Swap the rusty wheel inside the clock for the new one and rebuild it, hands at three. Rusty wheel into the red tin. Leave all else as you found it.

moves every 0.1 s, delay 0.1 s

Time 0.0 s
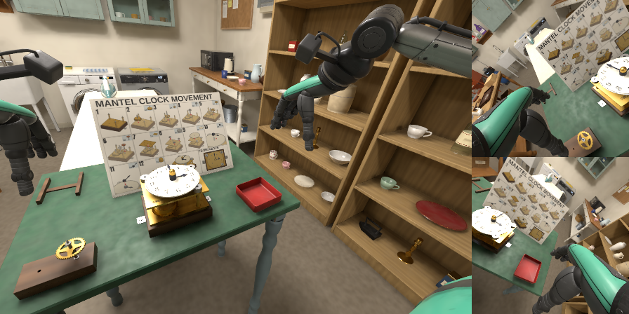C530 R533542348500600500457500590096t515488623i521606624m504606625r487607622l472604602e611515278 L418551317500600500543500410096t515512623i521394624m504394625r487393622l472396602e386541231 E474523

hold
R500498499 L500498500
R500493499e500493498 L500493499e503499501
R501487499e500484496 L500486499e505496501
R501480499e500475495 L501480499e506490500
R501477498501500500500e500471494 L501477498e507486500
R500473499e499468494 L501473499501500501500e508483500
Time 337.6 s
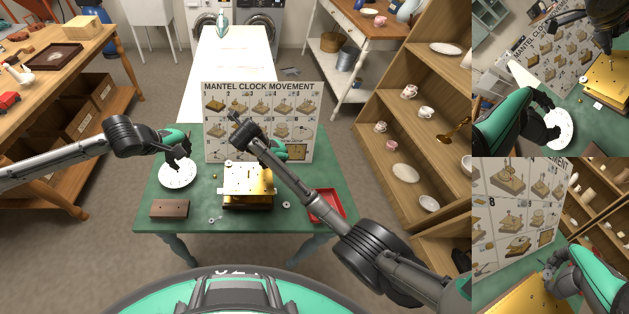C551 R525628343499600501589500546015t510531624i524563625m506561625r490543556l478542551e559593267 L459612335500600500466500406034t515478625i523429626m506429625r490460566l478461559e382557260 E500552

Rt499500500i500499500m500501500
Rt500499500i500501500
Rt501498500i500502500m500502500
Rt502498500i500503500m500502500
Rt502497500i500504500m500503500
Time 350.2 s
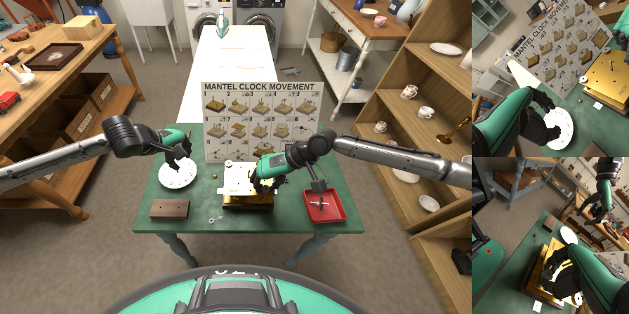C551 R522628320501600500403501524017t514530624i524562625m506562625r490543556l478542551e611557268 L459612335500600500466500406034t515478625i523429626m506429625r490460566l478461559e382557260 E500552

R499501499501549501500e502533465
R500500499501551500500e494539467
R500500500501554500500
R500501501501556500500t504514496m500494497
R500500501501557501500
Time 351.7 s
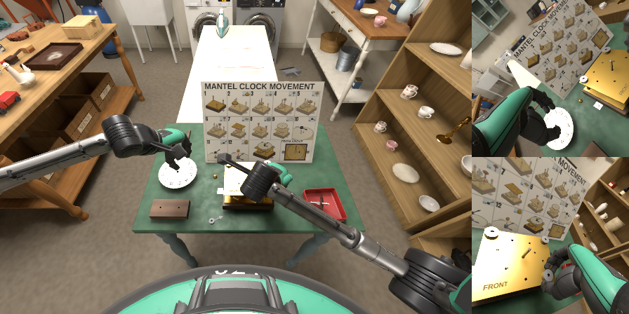C551 R522628320500600500540500592022t515527625i524565625m506563624r490543556l478542551e586591254 L460612335500600500466500406034t515478625i523429626m506429625r490460566l478461559e382557260 E500552

R501499500500437500500t500497500m500503500
R499499499500437501500i500502500e553456500
R499498499500439501500i500502500m500502500r500498503l500500502
R500499500500443501500m500503500r500498506l501498505
R500499500500446502500m500502501r500500505l501497506
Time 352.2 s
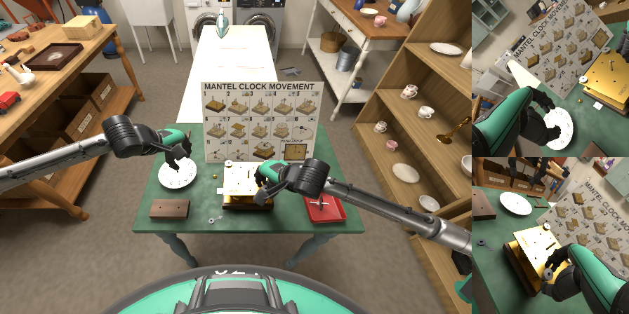C551 R522628319502600500440501580029t515524625i524568625m506567624r490541559l478542553e608571256 L459612335500600500466500406034t515478625i523429626m506429625r490460566l478461559e382557260 E500552

R499498500500449502500m500502501r500499503l500498503e512463525
R499498500500451502500r500500502l500500502e505462533
R501498502500452501500r500500502l500500502
R501499502500451500500r500500502e486492527
R499499500500448501500r500500502
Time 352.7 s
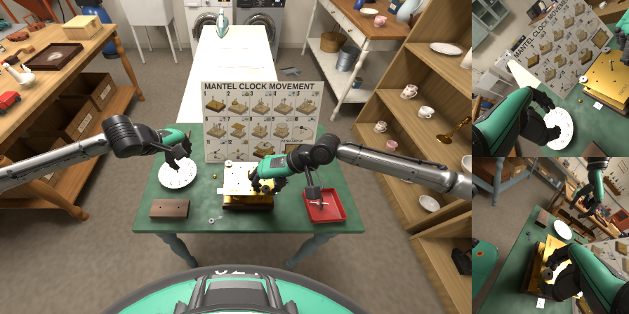C551 R522628320501600501400501498030t515524625i524569625m506569625r490541564l478540558e609559269 L459612334500600500466500406034t515478625i523429626m506429625r490460566l478461559e382557260 E500552

R499499500500443501500r500500502l501500501
R499499500499439500500r500500502
R499499500500438500500e457501538
R498499500500437499500r500499501l500499501
R499499500500437499500
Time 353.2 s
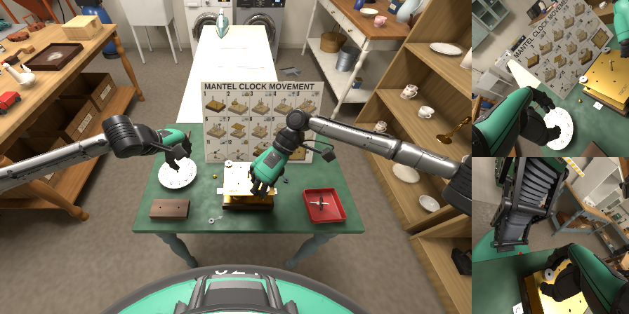C551 R522628320499600501452501412030t515524625i524569625m506569625r490540566l479539559e591560286 L459612334500600500466500406034t515478625i523429626m506429625r490460566l478461559e382557260 E500552

R499499499500437499500t500504499i499498500m501497500e454493528
R499500499500438499500t500506499i499496500m501495500
R499499500500441498500t500506500m500495500
R500499500500461498500i500496500m500495500
Rt499498500i500496500m500495500
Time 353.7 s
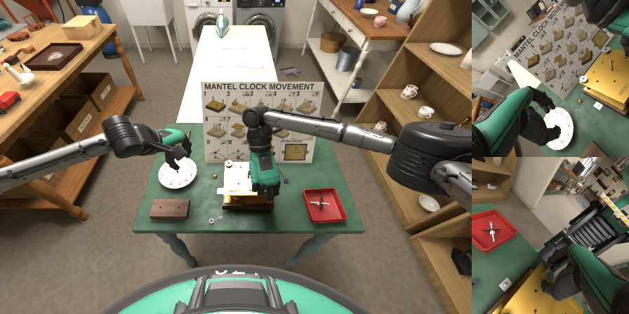C551 R522628320499600501535501406021t516528625i523565625m506564625r490540566l479539560e574557295 L460612335500600500466500406034t515478625i523429626m506429625r490460566l478461559e382557260 E500552

Ri500496500m500499500
R500500499500503500500t499502499i500501500m500499499
R500500500500523500500t500509498i500499499m500497498r500500499l500501499
R500500500500546500500t501514497i499496499m500494498r500500497l501500497e523505490
R501500500499559501500
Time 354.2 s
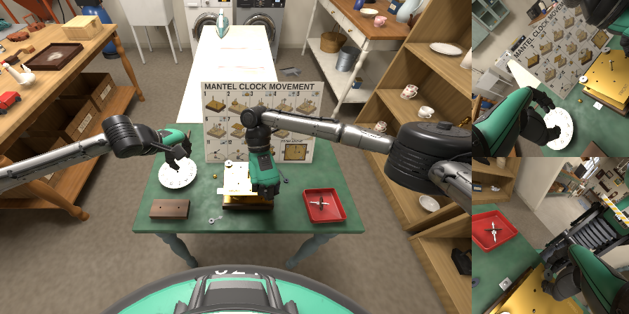C551 R522628320500600501508501400019t514529624i524563625m507563625r490540565l479539559e577558294 L460612334500600500466500406034t515478625i523429626m506429625r490460566l478461559e382557260 E500552

R501499500499562501500t502512497i499495499m499494498r500500497l501501497
R501500499499562501500t503513497i499494498m499493497r500500497l501501497e544506473
R501500499500563501500i499493498m499492497r500500497
R501499499500563501500t503514496r500500497l500500498
R501499500500562501500m500493497r500500497l500500498e543496463
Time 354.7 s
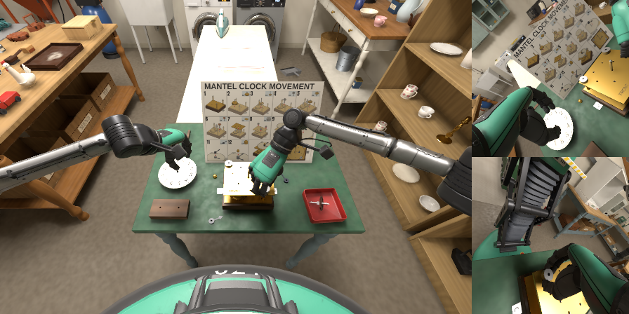C551 R522628320501600501416501446018t514530624i523563625m506562625r490540560l479540554e598561280 L459612334500600500466500406034t515478625i523429626m506429625r490460566l478461559e382557260 E500552

R501500500500558501500l500500498
R501500499500555501500
R500500499500551501500r500501498l500501498
R500500499500549502500e514510471
R499499498501548501500e505528465
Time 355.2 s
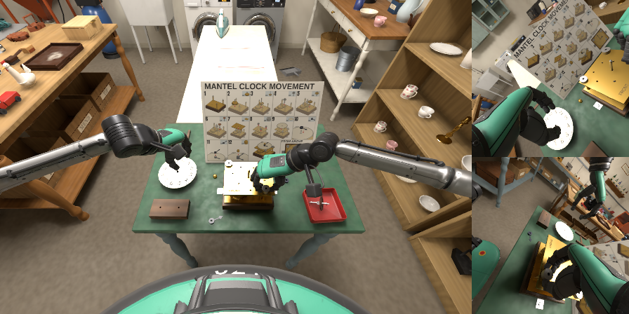C551 R522628320500600500410500543017t514530624i523563625m506562625r491541557l479541551e611559266 L459612334500600500466500406034t515478625i523429626m506429625r490460566l478461559e382557260 E500552

R500500499501552501500r499501499l500501499e495540463
R500500499500555500500
R500500500500559500500
R500500500501561500500r500502499
R500499500501563500500
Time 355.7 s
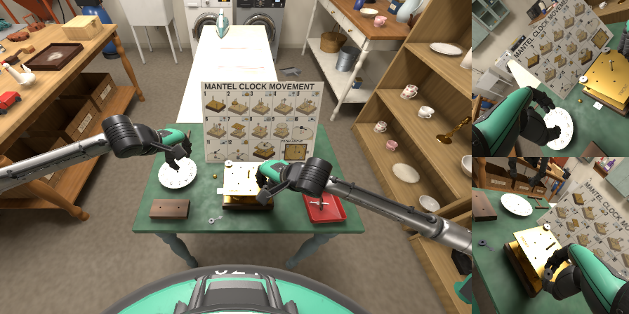C551 R522628320499600500475500597017t514530624i523563625m506562625r490542556l478542551e603579253 L459612335500600500466500406034t515478625i523429626m506429625r490460566l478461559e382557260 E500552

R500499501500563500500
R500500501500563500500
R500500501500561499500
R500499500500543499500m500495498
R500499500500521499500
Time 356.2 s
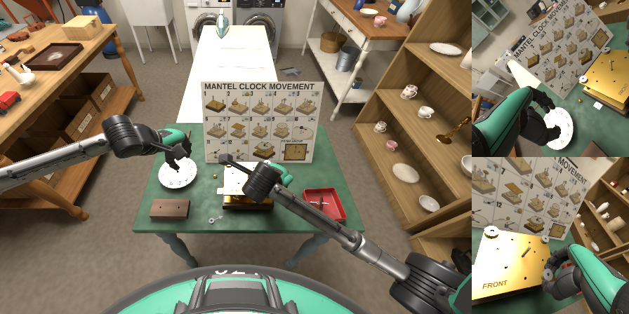C551 R522628320499600501568501574017t514529624i523562625m506561625r490543556l478542550e576596253 L460612335500600500466500406034t515478625i523429626m506429625r490460566l478461559e383557260 E500552

hold
R500499501500501499500t503513497i499495498m500496499
Rt503514497i499494498
Rt503515496m500495498
Rt502509498i499496499m500497499
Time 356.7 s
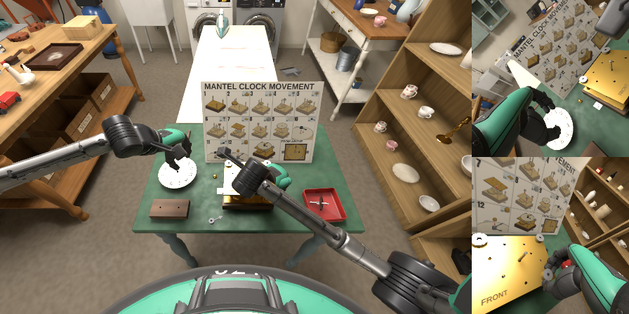C551 R522628320500600501571500570017t514529624i523563625m506561625r490543556l478542550e573596254 L459612335500600500466500406034t515478625i523429626m506429625r490460566l478461559e382557260 E500552

R501500501500501500500t500501500i500499500m500499500
R501500501500493500500t500499500i500501500m500501500e510496502
R500500501500470500500t500499500i500502500m500502500
R500500501500449500500t500499500i500503500m500503500
R501500499500439500500t500498500i500503500m500503500e564469495
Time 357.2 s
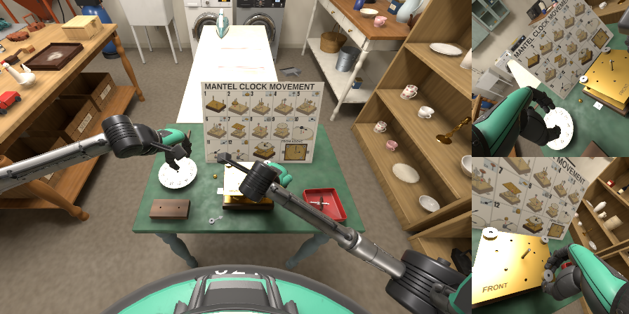C551 R522628320500600500532500595024t514526625i523565625m506564625r490543556l478542550e585592253 L460612335500600500466500406034t515478625i523429626m506429625r490460566l478461559e382557260 E500552

R501499499501437500500t500497499i500504500m500504500
R500499499501437500500t500497499
R499499499500439500500t500499500m500503500r500499501l500500501
R499499499500443501500m500502500r500498504l500499503
R500499499500446501500m500502500e521462517
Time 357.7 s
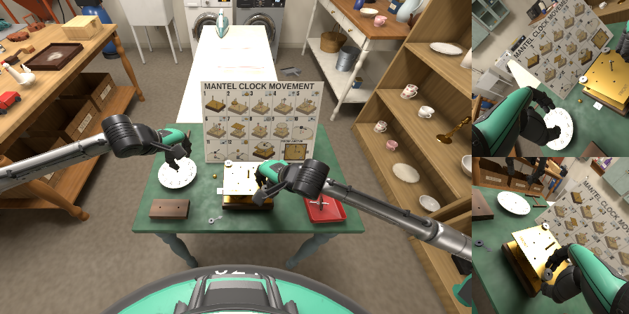C551 R522628319501600500442500581029t514524624i523568625m506568625r490542557l478541551e608573255 L459612335500600500466500406034t515478625i523429626m506429625r490460566l478461559e382557260 E500552

R500499500500448501500e514460527
R500499500500449501500t501500500i500501500r500500502l501498503e505461534
R501499501499450501500r500500502e496474533
R501499501499449501500l501499503
R499500501499447501500r500500502
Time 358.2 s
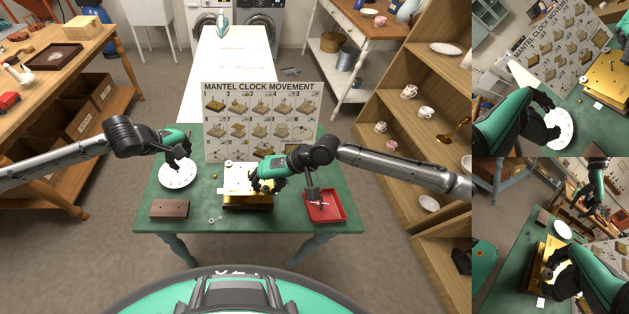C551 R522628320501600501400501506030t515524625i523569625m506569625r490541561l479539556e609559269 L459612334500600500466500406034t515478625i523429626m506429625r490460566l478461559e382557260 E500552

R499499500500444501500r500500502l500500502
R499499500500440500500r500500502l500500502
R499499499500438500500r500500502e457500537
R498499499499437499500r500500502l500500502
R499499500499437499500
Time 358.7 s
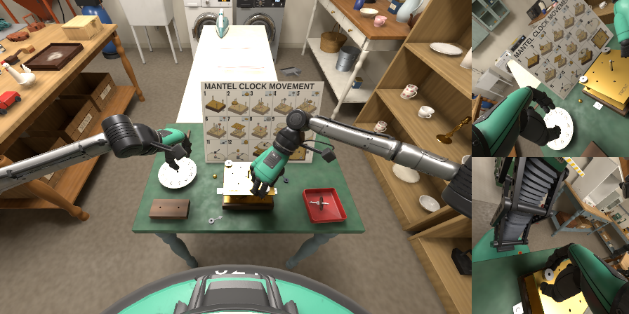C551 R522628320499600502443501418030t515524625i523569625m506569625r490541564l479539558e591561285 L459612335500600500466500406034t515478625i523429626m506429625r490460566l478461559e382557260 E500552

R499500499500437499500t500503500i500498500m500497500r500499502
R499500499500437499500t500505500i500496500m500495500e460491523
R499499499500441498500t500505500m500495500e466485520
R500499500500461498500t500505500i500496500m500495500
Rt499500500i500496500m500495500
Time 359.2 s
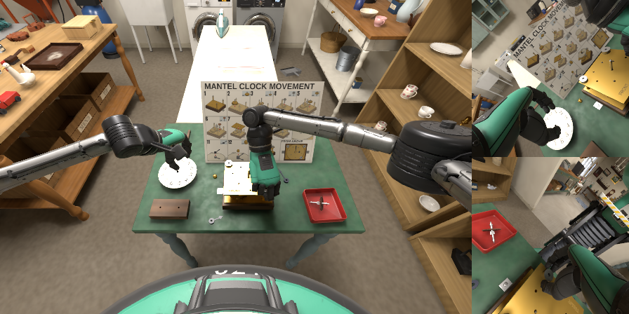C551 R522628320499600501535501406022t516528625i523565625m506564625r490540566l478539559e574556296 L460612334500600500466500406034t515478625i523429626m506429625r490460566l478461559e382557260 E500552

Ri500496500m500497500
R500500499500503500500i500496500m500500499e500497501
R500500500500523500500t500508499i500499500m500498499r500500499e510498498
R500500500500546500500t501514497i500498499m500495498r500500497l501501498
R500500500499559501500t502516495i499496498m500493497
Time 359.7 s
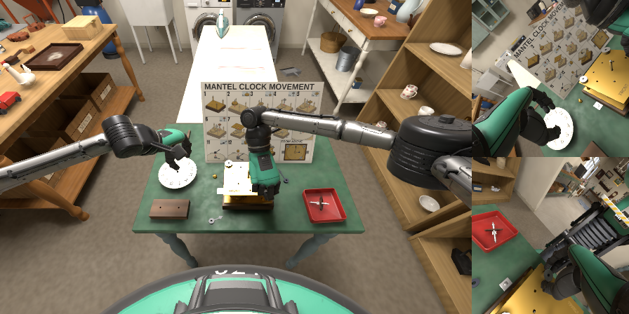C551 R522628320500600501497501400019t515529625i524563625m507563625r490540564l479539558e578556294 L460612334500600500466500406034t515478625i523429626m506429625r490460566l478461559e382557260 E500552

R500499500499562501500t502516495i499494498m499492497r500500497l501501497
R500500499500562501500r500500497
R500499499500562501500t502514496r500500497l500500498
R500499499500562501500r500500497l500500498e546498465
R500499500500561501500r500500497l500500498
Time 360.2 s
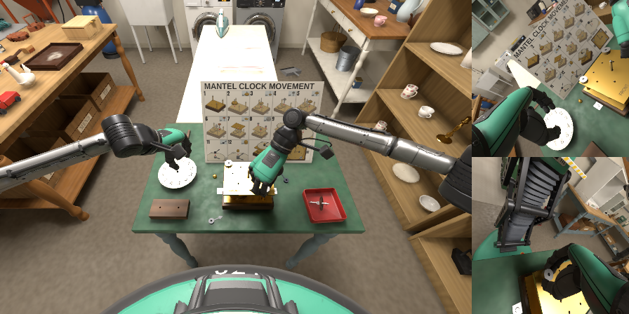C551 R522628320501600500416501446018t515530624i524563625m506563625r490540561l479540555e598559281 L459612335500600500466500406034t515478625i523429626m506429625r490460566l478461559e382557260 E500552

R500499500500557501500
R500499499501553502500r500501497l500501498
R500499499501550501500
R499499499500548501500e515508472
R499499499500548501500r499501499l500501498e505526468
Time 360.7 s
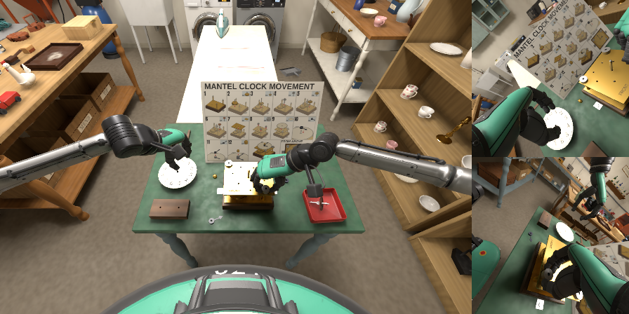C551 R522628319500600500406501534018t516530624i524563625m506563625r490541557l478541553e611558266 L459612335500600500466500406034t515478625i523429626m506429625r490460566l478461559e382557260 E500552

R500500500501550501500e498536467
R500500500501553500500
R500499500501556500500r500502499
R500499501501560500500
R500499501501562500500
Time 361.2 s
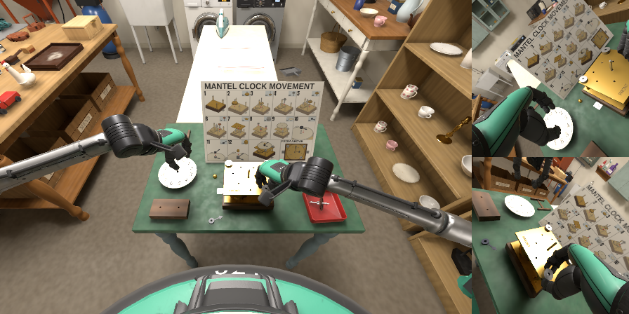C551 R522628319499600500471500596017t516530624i524563625m506562625r490543556l478542551e605576255 L459612335500600500466500406034t515478625i523429626m506429625r490460566l478461559e382557260 E500552

R500499501500563499500
R501499501500563499500e439539506
R500499501500563499500t500513496m500494498
R500499500500548499500t500507498i499497499m500497499
R500499500500526499500t500501500i500501500m500501500
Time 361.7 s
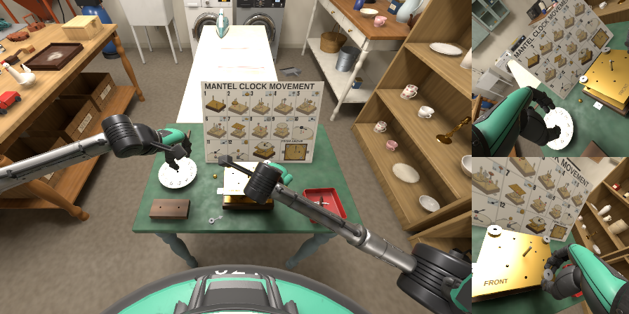C551 R522628320499600501567501575018t516529624i524563625m506562625r490543556l478542551e578594256 L460612335500600500466500406034t515478625i523429626m506429625r490460566l478461559e383557260 E500552

R501499500500494499500t501499500i500502500m500501500
R501499501500464499500t501499500i500502500m500501500e539484499
R502500500500444499500t501498500i500503500m500502500
R501500499500438499500t500497500i500504500m500503500
R500500499500437500500t499497500i500504500m500505500r500499502l500499501e557458496
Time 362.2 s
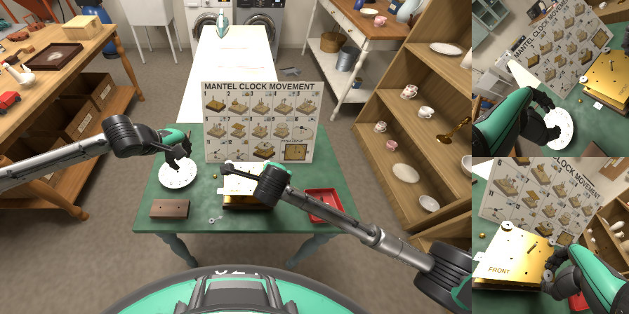C551 R522628320501600500515500599024t517526625i524566625m506565625r490543556l478542551e594586256 L459612335500600500466500406034t515478625i523429626m506429625r490460566l478461559e382557260 E500552

R499499499500437500500t498498500m501505500r500498506l501498505
R500499499500440501500i500502500r500498504l500498504
R500499499500444501500r500497504l501498504
R500499500500447502500r500498504l500499504e517465517
R500499500500450502500e509465526
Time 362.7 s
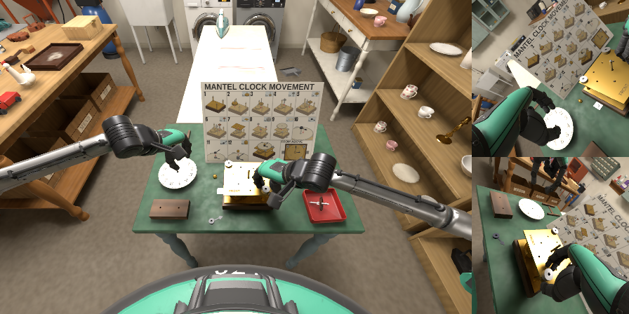C551 R522629319501600500424501565030t515524625i524569625m507569625r490539562l479539556e611566259 L459612335500600500466500406034t515478625i523429626m506429625r490460566l478461559e382557260 E500552

R501499501500453501500e501471528
R501499502500453500500r500501502l501500502
R500499501500450501500
R499499500500447501500
R499499499500443501500
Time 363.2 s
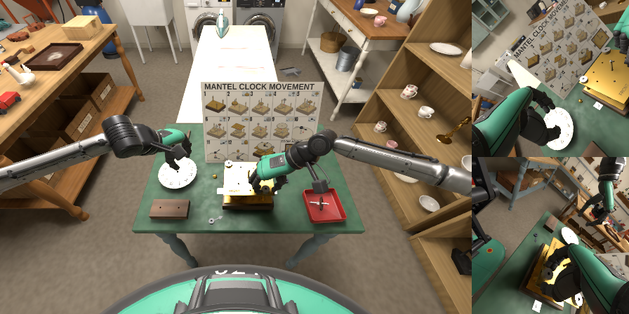C551 R522628320500600501401500486030t515524625i524569625m507569625r490540566l479539560e606560272 L459612335500600500466500406034t515478625i523429626m506429625r490460566l478461559e382557260 E500552

R498499500500439500500
R498499500500437500500e456500538
R499499500500437499500
R500499500500437498500
R499500499500437498500t500504500i500498500m500497500
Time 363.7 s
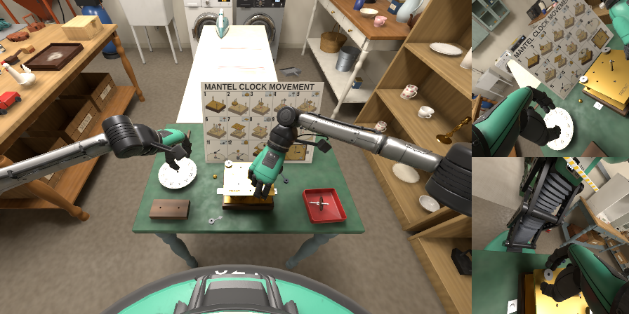C551 R522628320499600501475501403030t515524625i524569625m507569625r490540566l479539560e586560288 L459612334500600500466500406034t515478625i523429626m506429625r490460566l478461559e382557260 E500552

R499500499500437498500t500506500i500496500m500495500e459490523
R500499499500443499500t500506500m500495500
R500499500500464499500t500505500i500496500m500495500
R500499500499485499500t500500499i500496500m500495500
R500500499i500496500m500495500
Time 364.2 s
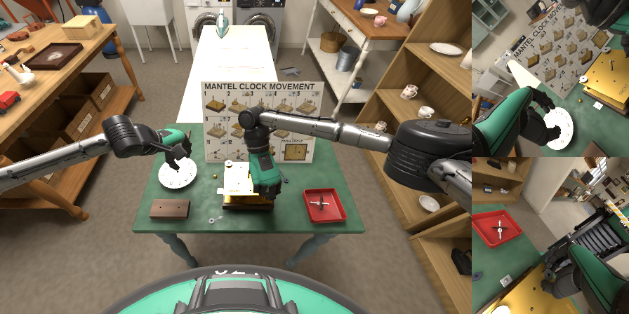C551 R522628320499600500538501407020t516529625i524564625m507563626r490540566l479539560e574557295 L460612334500600500466500406034t515478625i523429626m506429625r490460566l478461559e382557260 E500552

R500500499500500499500i500496500m500500499
R500500500i500495500m500501499
Rt500506499i500499500m500497499
Rt500511498i499498499m499494499r500501498l500500498
Rt500509499r500500497
Rt500510498i499496498l501500497
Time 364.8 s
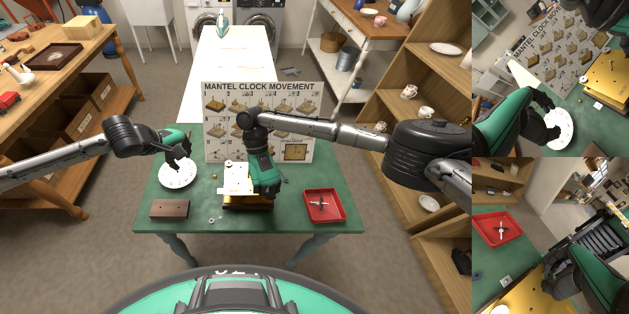C551 R522628320500600500538500407018t515529624i523562625m506562626r490541564l479539558e573557296 L459612334500600500466500406034t515478625i523429626m506429625r490460566l478461559e382557260 E500552

R500499500500515500500t501509498m500494498r500500497l501501497
R500500500500538501500r500500497
R500500499500555501500l500500498e531507485
R500499500500561501500r500500497l500500498
R500499500500562501500t500511497m500494497l500500498
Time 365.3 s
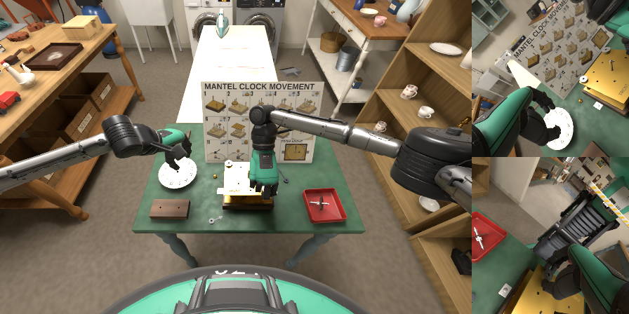C551 R522628319500600501484501401018t516529624i524562625m506562626r490540561l479539555e583560290 L459612335500600500466500406034t515478625i523429626m506429625r490460566l478461559e382557260 E500552

R500500500500562501500t501512497i499495499m500493497r500501497l500501498
R501499500500562501500t501513496i499494498m500492496l500501498e546500467
R501499500500562501500
R501499500500559501500r499501499l500501498
R501499500500555501500r499501499
